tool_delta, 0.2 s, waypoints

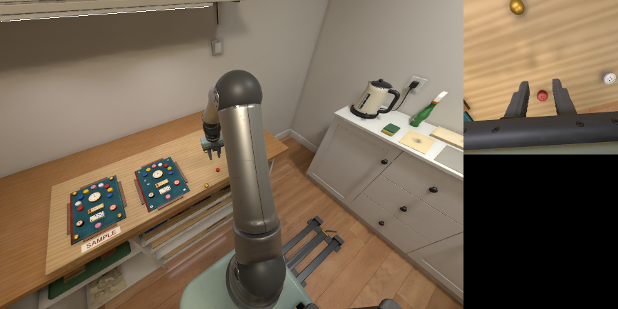R -86 623 594, -1 100 0, 94 1 34, 32. Base. Camera 700, 0 72 70, 100 0 0

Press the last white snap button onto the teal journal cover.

R493559500500500500500
